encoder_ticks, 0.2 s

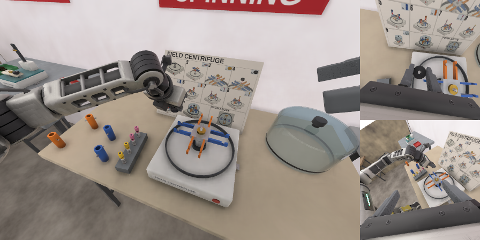R joints 36 66 25 142 -60 86 24, 271 -187 401, 45 71 -54, 77 -62 -16, 110. L joints 76 24 -75 102 -125 78 46, 517 6 178, 48 -26 -84, -48 -88 0, 30. Torso joints 388. Base. Head -1 44. Camera 122 -2 486, 72 -2 -69, -2 -100 0
2453,2801,2338,3667,1366,3025,2322,110,2915,2326,1192,3205,630,2933,2574,30,388,0,0,2048,2033,2543

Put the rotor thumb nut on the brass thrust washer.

2452,2800,2339,3667,1366,3026,2322,110,2927,2271,1187,3246,619,2982,2639,20,388,0,0,2048,2033,2542
